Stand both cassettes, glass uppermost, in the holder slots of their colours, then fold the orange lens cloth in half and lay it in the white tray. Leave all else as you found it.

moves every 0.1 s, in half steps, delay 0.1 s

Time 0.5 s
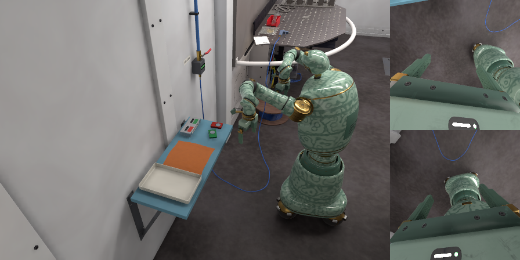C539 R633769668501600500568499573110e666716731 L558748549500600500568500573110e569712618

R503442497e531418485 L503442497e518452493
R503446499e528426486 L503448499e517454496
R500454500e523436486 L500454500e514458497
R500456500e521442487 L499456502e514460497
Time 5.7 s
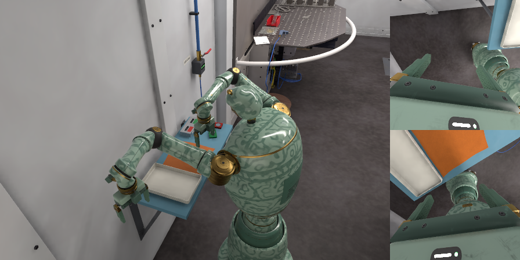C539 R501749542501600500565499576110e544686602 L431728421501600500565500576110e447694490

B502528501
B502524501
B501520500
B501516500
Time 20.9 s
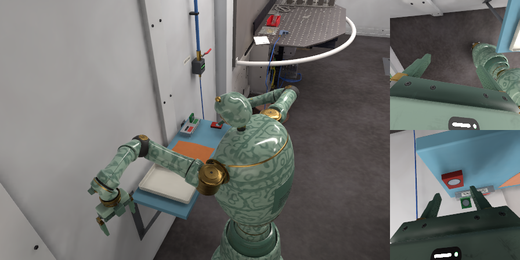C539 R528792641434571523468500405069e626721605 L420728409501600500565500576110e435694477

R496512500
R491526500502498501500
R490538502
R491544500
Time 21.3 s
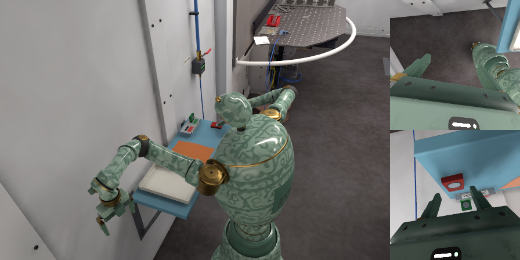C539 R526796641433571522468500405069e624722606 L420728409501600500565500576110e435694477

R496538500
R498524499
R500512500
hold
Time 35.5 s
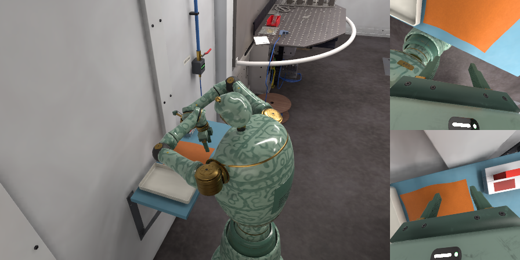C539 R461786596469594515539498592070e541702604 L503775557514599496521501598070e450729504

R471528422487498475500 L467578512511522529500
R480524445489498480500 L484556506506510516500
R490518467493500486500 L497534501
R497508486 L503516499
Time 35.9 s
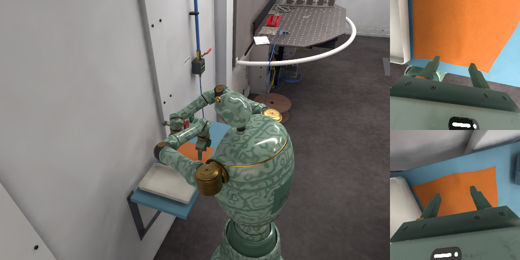C539 R455792579488599505538500592070e525708593 L495791560491600503538501592070e451730506

hold
hold
hold
R500500500500500500500
R500502500 L500500500
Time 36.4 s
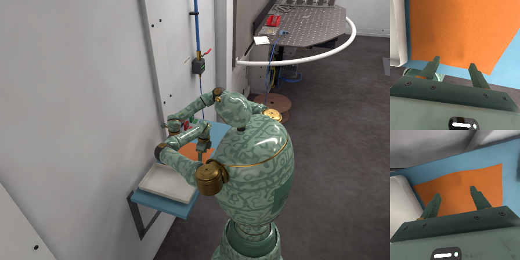C539 R454793577491599504538500592070e524709591 L495793560490599504538500592070e451732505

R500514500 L498512504
R500528504 L496526505502502501500
R500540504 L495536507
R500542504 L495540507
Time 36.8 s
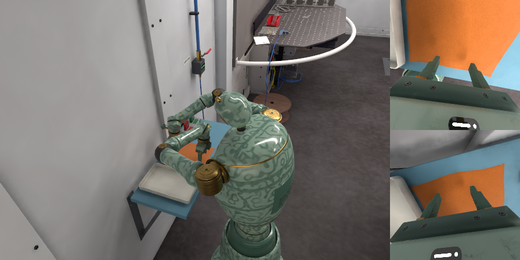C539 R454797578491599504538500592070e523711591 L495796561490599504539500592070e452733505

R499534502 L498532504
R499520502 L500520500
L501508498
hold
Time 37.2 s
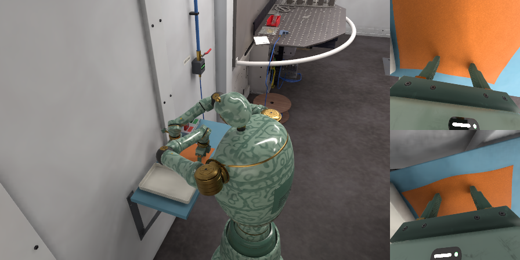C539 R454804579491599504538500592070e522716590 L494803562490599504539500592070e453737505

hold
R503504499
L501506498
R503506499500500500490 L501506498498500499490
R503506499500500500490 L502506496498500499490
R503506499500500500490 L503504497500500500490
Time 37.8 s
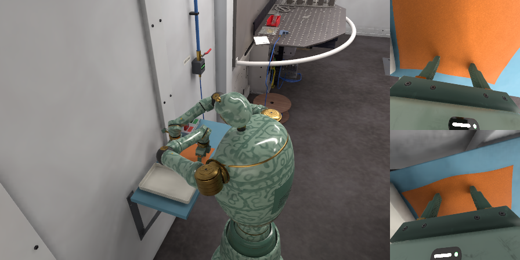C539 R454804579490599504539500592061e522716590 L494803562490599504539500592069e453737505

R503506497500500500490 L502506496500500500490
R505506498498500499490 L503506497500500500490
R505506498498500499490 L503506497500500500490
R505508498500500500490 L503506497498500499490
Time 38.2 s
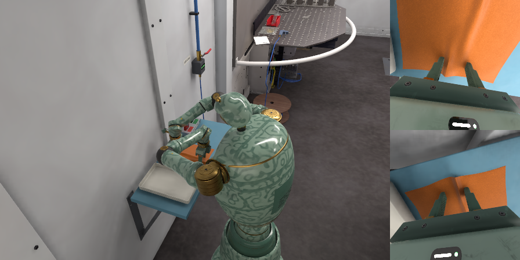C539 R454804578490599504538500592043e523716591 L494803561490599504539500592051e453737505

R505508498500500500490 L503506497498500499490
R503506497498500499490 L503506497500500500490
R506506496498500499490 L504506495500500500490
R506506496498500499490 L504506495498500499490
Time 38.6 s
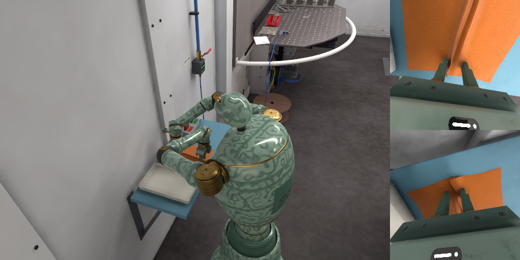C539 R455804578490599504538500592025e523716591 L495803561490599504539500592033e453737506

R506508496498500499490 L505506498498500499490
R503508497500502500492 L505506498500500500490
R503508497501502498492 L503506497500500500492
L502506496498500499492
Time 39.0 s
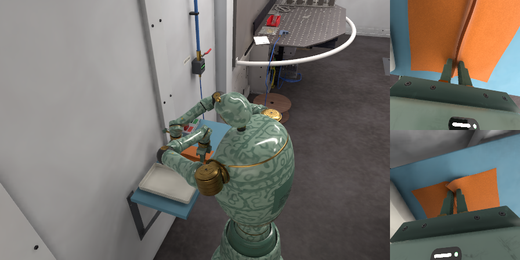C539 R455804578490599504539500592008e523716591 L495803561490599504539500592015e453737506

hold
hold
R502494501498500499500 L499494497
R502480501 L498480499
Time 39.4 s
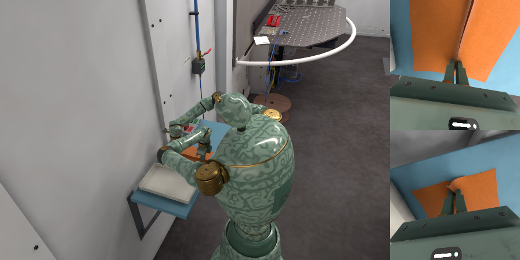C539 R455804578490599504539500592007e523716591 L495803561490599504539500592006e453737506

R499458502500500500495 L495460502500500500495
R499442502500500500500 L493442501
R497430497495500502500 L493430497496500500500
R495424491489500504500 L492424492490500502500
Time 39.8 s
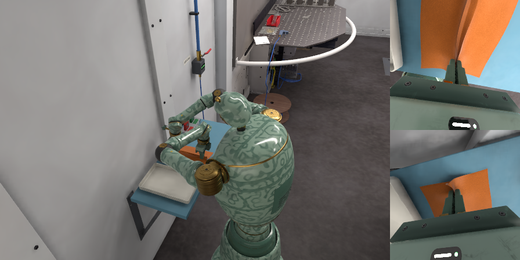C539 R455796578490599504539500592003e524711592 L494795561490599504539500592003e452732506

R496418489484500506500 L492418488484500506500
R493414482479498508500 L491414481479500508500e513430515
R488420468476500509500 L486420468476500509500e508434506
R480436452476500509500 L479436454476500509500e500442496
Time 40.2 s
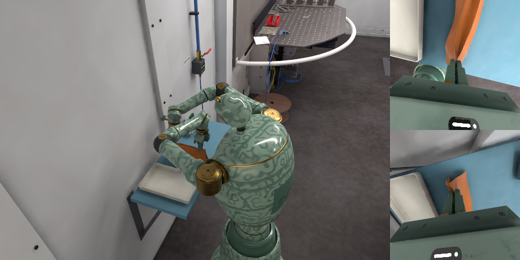C539 R453779576486599493538512592003e529703595 L492778559486599494539511592003e452718508

R469460432479500508500 L469460432478500510500e483456479
R459480414482500507500 L459478414479500508500e466470463
R455492404482500507500 L453492403479500508500
R453494399481500509500 L451496398479500508500
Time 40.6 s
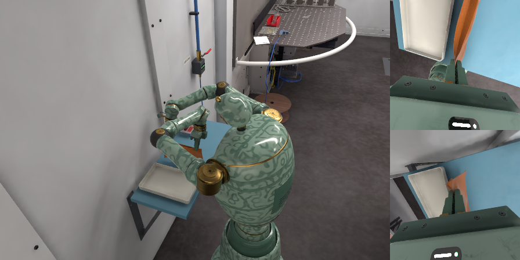C539 R446769560480595477537529588003e525704591 L485768543480595478537529588003e447707501

R453496399481500509500 L452496396481500509500
R454496399481502509500 L452496396481500509500
R454498401483502508500 L453498399482500507500e464490443
R455500404485500509500 L454500401482500507500
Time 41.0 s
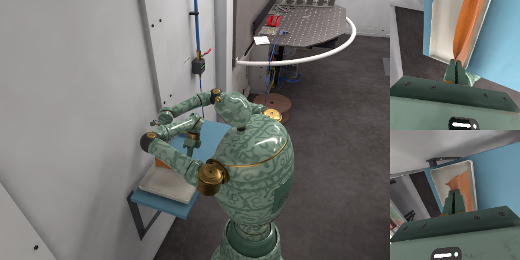C539 R437769541475591466536541584003e518708584 L476768524474591467536540584003e440704492

R459504410489500506500 L458504407487500505500
R463506416491500505500 L463508416492500503500
R467512426 L467514425495500502500
R474520439 L473520436
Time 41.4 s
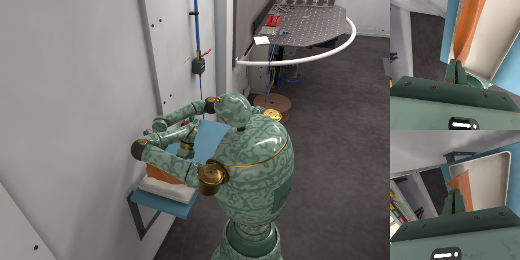C539 R428769522472586458534550580003e511713572 L467768505472587460535549580003e433702478

R486528463 L485528460
R497536488 L497536488
R506544516 L508542517e502538525
R514548537 L517548536
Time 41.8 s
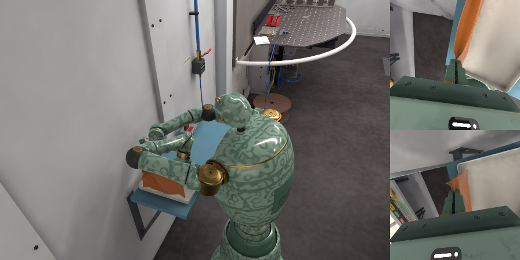C539 R425776514471586458534550580003e508719564 L463775497471586458534550579003e430707473

R519548546 L520550544
R522546549 L521548546
R520546548 L523544547
R521544546 L523542547
